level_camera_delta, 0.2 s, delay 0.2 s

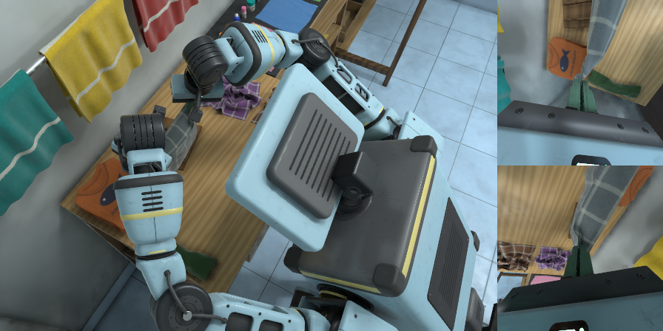R -153 735 565, -29 94 18, -94 -25 -22, 3. L -254 733 395, -29 94 18, 82 34 -46, 3. Base. Camera 1811, -1 88 48, 100 2 0

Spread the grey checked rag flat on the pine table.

R483535505499504501501 L481535502500500500501 B500500500
